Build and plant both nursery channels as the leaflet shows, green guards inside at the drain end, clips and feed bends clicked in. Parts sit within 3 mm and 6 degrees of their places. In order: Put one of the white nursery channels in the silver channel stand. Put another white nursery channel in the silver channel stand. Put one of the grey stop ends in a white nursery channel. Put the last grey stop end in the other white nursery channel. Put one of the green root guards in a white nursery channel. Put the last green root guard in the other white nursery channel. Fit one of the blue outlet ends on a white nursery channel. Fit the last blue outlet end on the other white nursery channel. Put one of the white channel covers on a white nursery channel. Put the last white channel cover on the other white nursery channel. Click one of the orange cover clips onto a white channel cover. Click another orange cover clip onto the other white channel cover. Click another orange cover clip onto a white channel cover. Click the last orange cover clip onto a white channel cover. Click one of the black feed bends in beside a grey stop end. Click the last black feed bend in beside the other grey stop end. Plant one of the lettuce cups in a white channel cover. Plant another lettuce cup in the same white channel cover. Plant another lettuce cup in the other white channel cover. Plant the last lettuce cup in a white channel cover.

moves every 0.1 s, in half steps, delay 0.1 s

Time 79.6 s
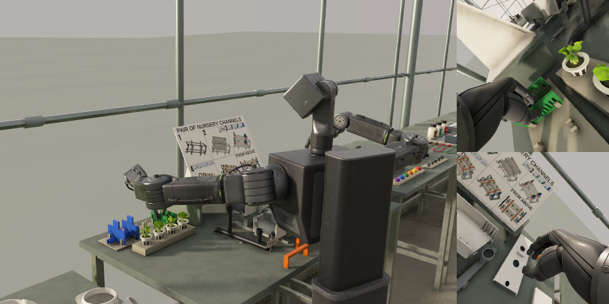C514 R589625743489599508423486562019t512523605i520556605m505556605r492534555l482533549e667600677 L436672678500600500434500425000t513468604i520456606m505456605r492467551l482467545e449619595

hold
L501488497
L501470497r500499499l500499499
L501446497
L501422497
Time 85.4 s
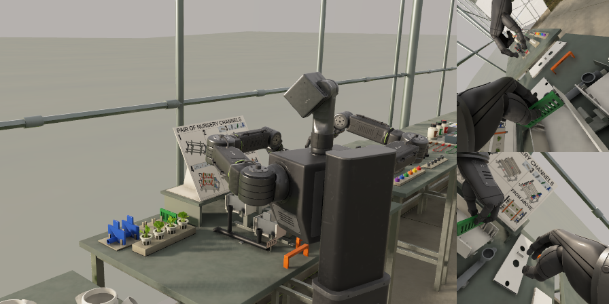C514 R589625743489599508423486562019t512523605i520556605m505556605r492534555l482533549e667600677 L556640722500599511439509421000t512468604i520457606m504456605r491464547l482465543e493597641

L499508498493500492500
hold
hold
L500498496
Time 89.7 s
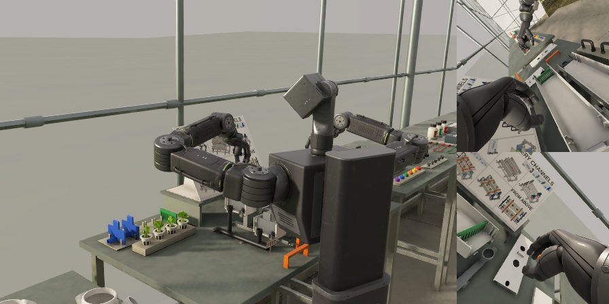C514 R589625743489599508423486562019t512523605i520556605m505556605r492534555l482533549e667600677 L510620687505600503438506422022t513478604i520443605m505443605r491466556l482467550e454593606

L334464469497502502500e476504442
L332466482497502502500e488482459
L336468493498502504500e499460478
L344470503498502504500e510450497
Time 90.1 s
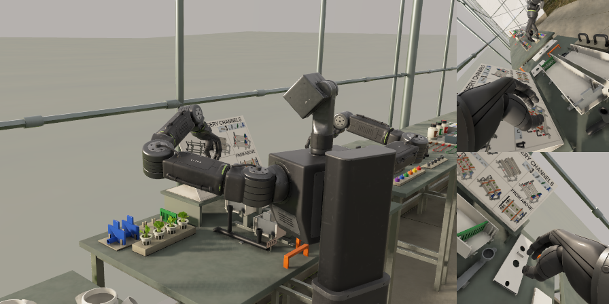C514 R589624743489599508423486562019t512523605i520556605m505556605r492534555l482533549e667600676 L483614681505600502437504423022t513478604i520443605m505443605r491466556l482467550e449593595

L360474510e518450515
L379480515e524458533
L400504514500500504500e519478537
L420540514e512506532
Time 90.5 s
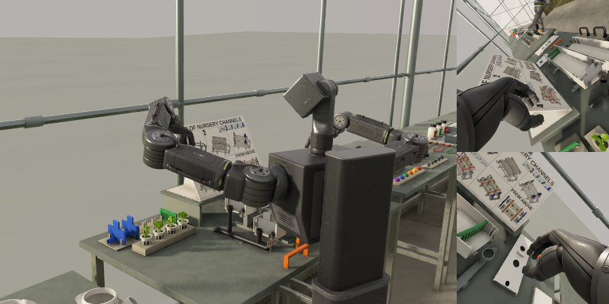C514 R589625743489599509423486562019t512523605i520556605m505556605r492534555l482533549e667600676 L458610683504600501436503423022t513478604i520443605m505443605r491466556l482467550e451586596

L439586510500502504500e501532522
L456628507500502504500
L470652504
L482664501499502503500
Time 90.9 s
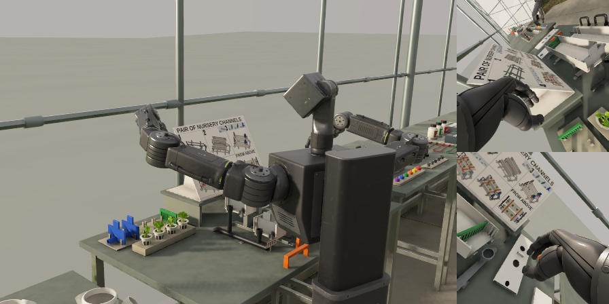C514 R589624743489599509423486562019t512523605i520556605m505556605r492534555l482533549e667600676 L447621686502600501435502424022t513478604i520443605m505443605r491466556l482467550e452589600

L490656499499500503500
L495644499
L496622498
L499600498
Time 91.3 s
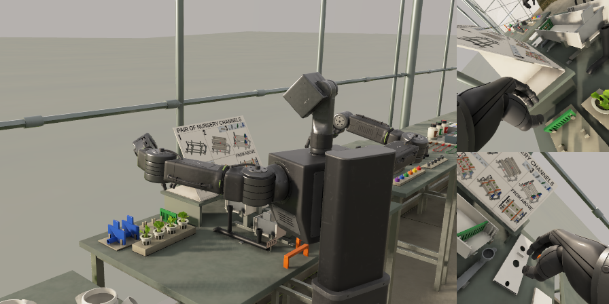C514 R589625743489599508423486562019t512523605i520556605m505556605r492534555l482533549e667600676 L444648686501600500435500424022t513478604i520443605m505443605r491466556l482467550e450602600

L501574497e504534507
L501550497e504522507
L501528497e503510510
L501512497
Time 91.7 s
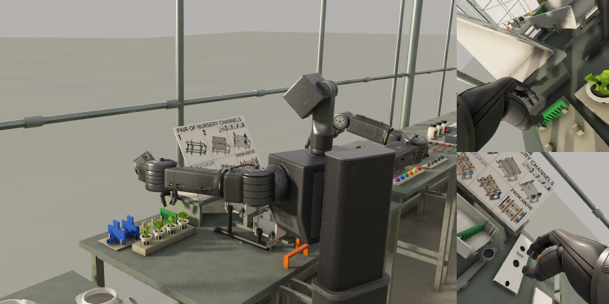C514 R589625743489599508423486562019t512523605i520556605m505556605r492534555l482533549e667600676 L444663686501600500435500424022t513478604i520443605m505443605r491466556l482467550e450609601

hold
hold
hold
hold
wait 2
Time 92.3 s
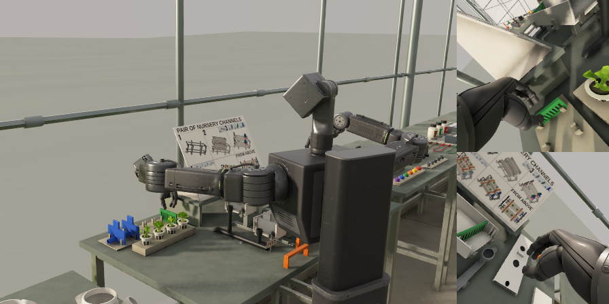C514 R589625743489599508423486562019t512523605i520556605m505556605r492534555l482533549e667600676 L444664686500600500435500424022t513478604i520443605m505444605r491466556l482467550e450609601

L502498499
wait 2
L499520498500502500500
L499540498
L499548498
L500536500
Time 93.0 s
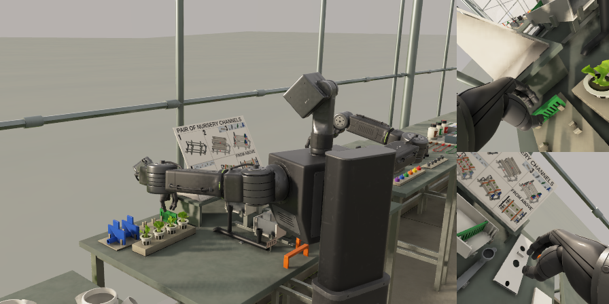C514 R589625743489599509423486562019t512523605i520556605m505556605r492534555l482533549e667600676 L444668686501600500434500425022t513478604i520443605m505444605r491466556l482467550e451611602

L499520498501500502500
hold
hold
hold
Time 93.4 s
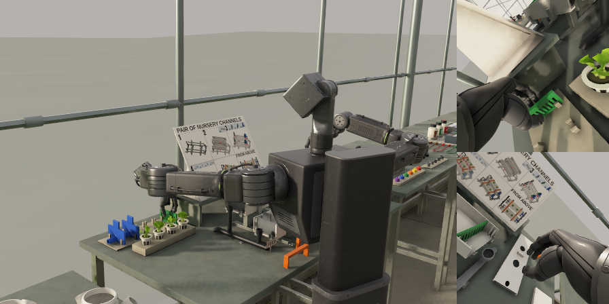C514 R589625743489599508423486562019t512523605i520556605m505556605r492534555l482533549e667600676 L444672686500600500434500425022t513478604i520443605m505443605r491466556l482467550e451613603

Lt500498500i500503500m500502500
Lt500496500i500505500m500504500
Li500505500m500504500
Lt500497500i500506500m500504500
Lt500497500i500505500m500504500
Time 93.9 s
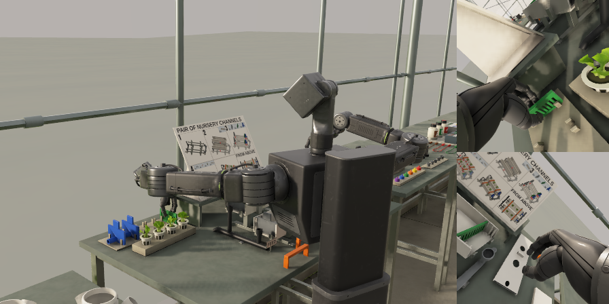C514 R589625743489599508423486562019t512523605i520556605m505556605r492534555l482533549e667600676 L444672686500600500434500425015t513475604i520448605m505447605r491466556l482467550e451613602

Li500506500m500504501
Lt500497501i500506500m500504501
Lt500497501i500506500m500505500
Lt500496500m500506499
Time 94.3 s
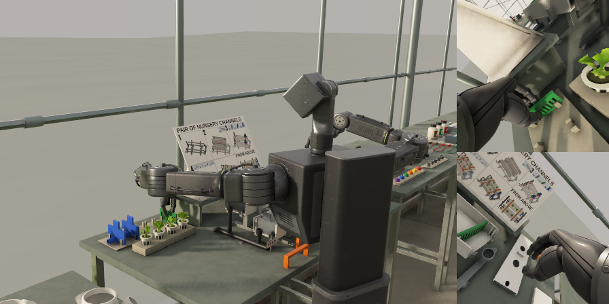C514 R589625743489599508423486562019t512523605i520556605m505556605r492534555l482533549e667600676 L444672686500600500434500425006t513472604i520454606m505451606r491466556l482467550e451613602

Lt500497499m500501499
Lt500492497i498505498m500502498r500500499l500500499
Lt501486495i497507497m500504497r500500497l500500498
Lt501484494i497508496m500506497l501500498
